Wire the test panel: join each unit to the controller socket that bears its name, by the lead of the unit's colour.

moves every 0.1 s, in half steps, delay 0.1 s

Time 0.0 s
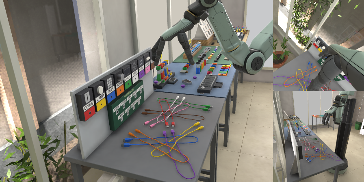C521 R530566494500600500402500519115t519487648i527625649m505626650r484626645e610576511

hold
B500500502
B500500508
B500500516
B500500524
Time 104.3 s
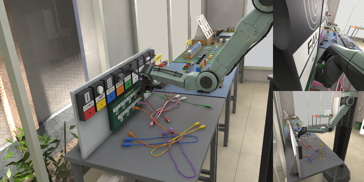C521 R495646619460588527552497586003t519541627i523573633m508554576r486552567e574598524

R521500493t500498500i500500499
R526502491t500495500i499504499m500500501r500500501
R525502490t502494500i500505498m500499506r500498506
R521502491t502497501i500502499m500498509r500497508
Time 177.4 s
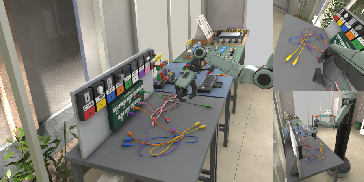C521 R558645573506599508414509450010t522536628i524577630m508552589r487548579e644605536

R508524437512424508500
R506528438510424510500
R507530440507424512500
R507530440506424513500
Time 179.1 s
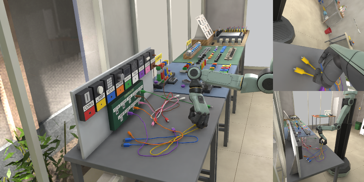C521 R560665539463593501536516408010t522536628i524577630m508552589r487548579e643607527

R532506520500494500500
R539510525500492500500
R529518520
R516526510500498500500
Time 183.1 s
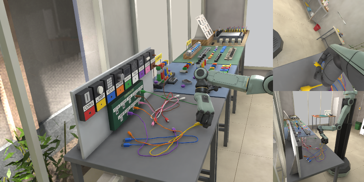C521 R568664535476597498509500400000t522543628i524569631m508554575r487552567e650609526

R459492441496552464500t501512495i502488493m500500501
R458496439494554464500t502514493i503486491
R456500437488556463500t502516491i503484489
R454502434484558464500t503518490i504482488
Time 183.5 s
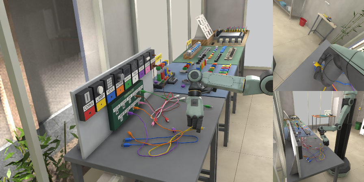C521 R560663522504600499469500405000t522543628i525569631m508554575r487552567e644607524

R454506432479558465500t503518490i502481487
R455512433475560466500t503518491
R463522442473556470500
R470532454475548479500
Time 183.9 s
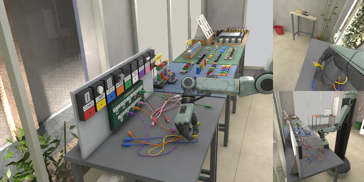C521 R551665506527593476431501428000t522544627i524569630m508554576r487552567e636605522

R482538471481536487500
R494536487489522493500
R499528496494510499500
R500518500t503516492i504482488
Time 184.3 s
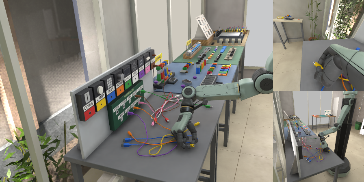C521 R548672499528587459417501445000t522544627i524569630m508554576r487552567e635604522

R498510501t503512495i503486491m500500499
R501504502t502508497i502490494m500501498r500500499
Rt501506498i502491495m500500499
Rt501509497i502489494
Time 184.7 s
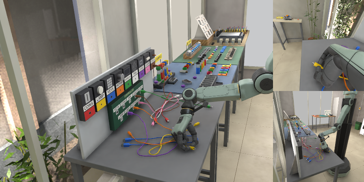C521 R548673500527587458416500445000t523543628i524569630m508555574r487552566e635604522

Rt501511495i502487492m500500501r500500501
Rm500500501
Rt500505498i501495497
Rt500499500i501500500m500500499r500500499
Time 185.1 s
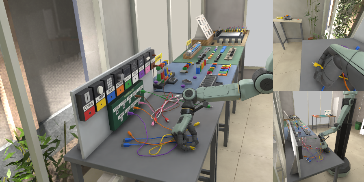C521 R548673500527587458416500445000t523543628i524569630m508554575r487552567e635604522

Ri500501500m500500499
Rt500499500i500501500
Rt500499500
Rt500497500i499502500
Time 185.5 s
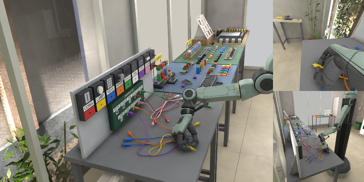C521 R548674500527587458416500445002t523541628i525570630m508554574r487552566e635604522

Rt500493501i499507500m500499503r500499503
Ri499507500m500499507r500498506
Rt500497500m500499507r500499508
Ri500501501m500500507r500499506
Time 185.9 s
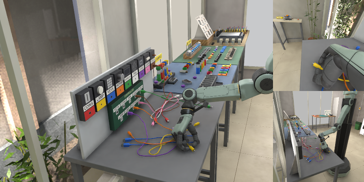C521 R548674500527587458416500445011t523535629i523577630m508553579r487550570e635604522

Rm500500507r500499506
Rm500500506r500498505
Rm500500504r500499504
hold
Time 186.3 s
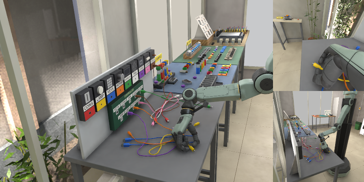C521 R548674500527587458416500445011t523535628i524577631m508553588r487549579e635604522

R500502500m500500501r500500501
R498504501
hold
hold
R503502500i500499500
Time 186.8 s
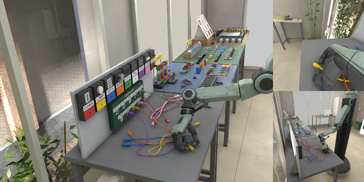C521 R547674500527587458416500445010t523535628i524577631m508553589r487549580e635604522

R507502499t499504501i500495500
hold
Ri501495500
R502502499t500502500i501495500
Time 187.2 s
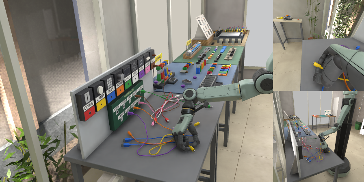C521 R548674500527587458416500445004t522539629i524572631m508553589r487549580e636604522

Rt500502500i501495500
Rt500498499i500499499
Rt500506497i501493496m500500499r500500498
Rt501514493i502486491m500500496r500500496
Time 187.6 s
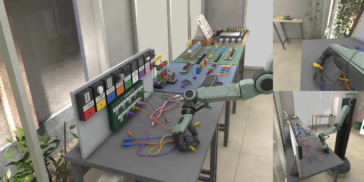C521 R548674500527587458416500445002t523539628i525568630m508553589r487549579e636605522

Rt502519490i503482489
Rt502514493i503487492m500500496r500500496
Rt502512495i502488494m500500496r500500497
Rt502508497i500491496m500500496r500500497
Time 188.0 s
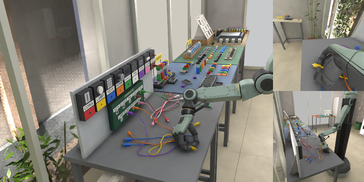C521 R548674500527587458416500445000t522541627i527567630m508553584r487549574e636605522

Rm500500496r500501497
Rt502508497m500500496r500501497
hold
R500500500m500500497r500501497
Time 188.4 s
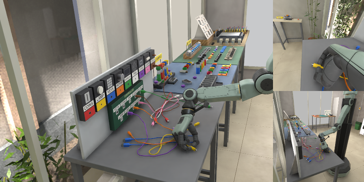C521 R548674500527587458416500445000t522541627i526567630m508553579r487550571e636605522

R500494500
R500486500m500501498r500501498
R500472500
R500462500
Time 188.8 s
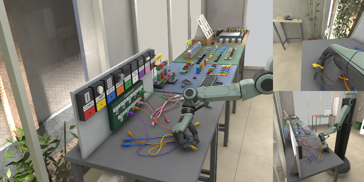C521 R549672500527587458416500445000t522541628i526567630m508554576r487551568e636605522

R500466500
R500476500t502510496i501489494r500501500
R500488500i501490494r500501499
Rt502508497i501492495
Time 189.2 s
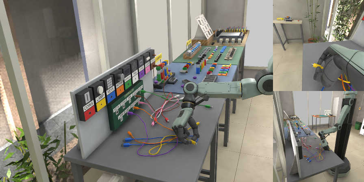C521 R548665500527587458416500445000t522541628i525567630m508554576r487552567e638606521

hold
hold
B503500500
B510500500
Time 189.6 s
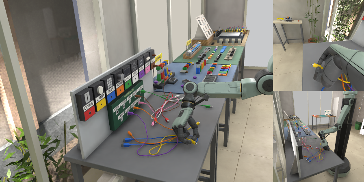C521 R548665500527587458416500445000t522541628i525567630m508554576r487552567e638605522

B521500500
B531500500
B540500500
B548500500
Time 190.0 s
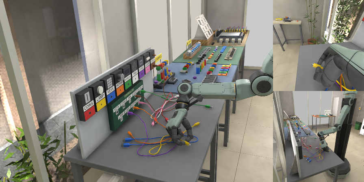C521 R536665496527587458416500445000t522541628i525567630m508554576r487552567e625605517

B553500500
B556500499
B557500499
B555500500
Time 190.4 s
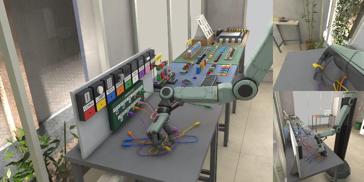C521 R516665489527587458416500445000t522541628i525567630m508554576r487552567e608605512

B552500500
B546500500
R503498500 B539500500
B530500500
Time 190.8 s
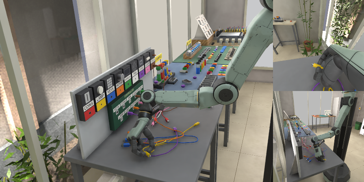C521 R494665482527587458416500445000t522541628i525567630m508554576r487552567e586605505

B519500500
B509500500
hold
hold
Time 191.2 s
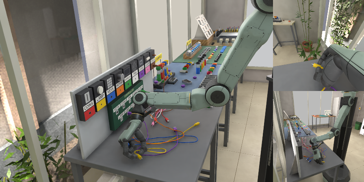C521 R487665480527587458416500445000t522541628i525567630m508554576r487552567e577605502

hold
hold
hold
hold
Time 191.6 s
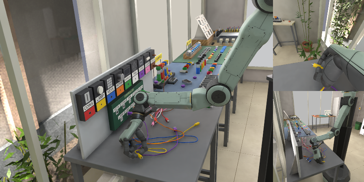C521 R488665480527587458416500445000t522541628i525567630m508554576r487552567e577605502

hold
R502496512500510500500
R499492524500524500500
R499488543501544502500
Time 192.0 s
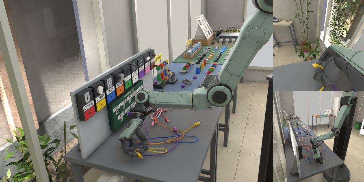C521 R487664483523587456412500453000t522541628i525567630m508554576r487552567e581607501

R499484558503560500500t502509496i502490494
R501484567503568500500
R500484570501572502500t502511495i502489493
R499486571501572502500t503513495i503487492
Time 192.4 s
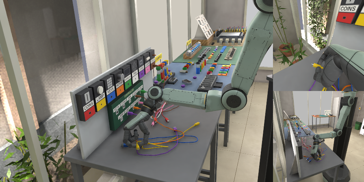C521 R486661497499587451400500501000t522541628i525567630m508554576r487552567e597612498

R498486569503570500500t503517493i504484490
R498488564504566499500t503518491i503482488
R500490560503562497500t504519490i503481487
R500492557502560499500t504519490
